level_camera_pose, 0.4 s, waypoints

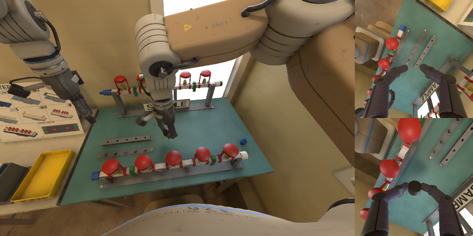R -41 374 253, 0 100 0, -62 0 79, 21, tips 0 -18 144, 0 20 145. L -272 274 251, 0 100 0, -63 0 78, 25, tips 0 21 146, 0 -21 146. Base. Camera 585, 0 75 66, 100 0 0
R490593313500600500438500579021t500500500i500500500 L432568313500600500437500578025t500500500i500500500 B500500500

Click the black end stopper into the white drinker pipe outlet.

R490593313500600500438500579007t500538475i500446459 L432568313500600500437500578026 B500499477
